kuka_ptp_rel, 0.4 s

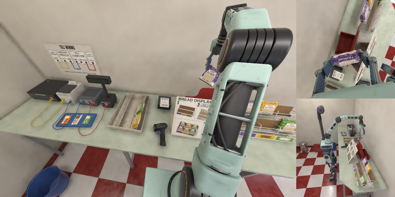R joints 10 33 -10 56 -4 80 40, 619 -207 416, 13 -21 -97, -84 -54 1, 90. Torso joints 436. Base. Camera 2 144 726, 71 8 -70, 12 -99 0

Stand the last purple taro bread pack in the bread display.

PTP_REL {A1 -0.09, A2 -0.06, A3 -0.01, A4 0.08, A5 -0.05, A6 -0.02, A7 0.08}
GRIP(89.0)
SET_base({forward 1.0, left -54.7, turn_left 0.04})
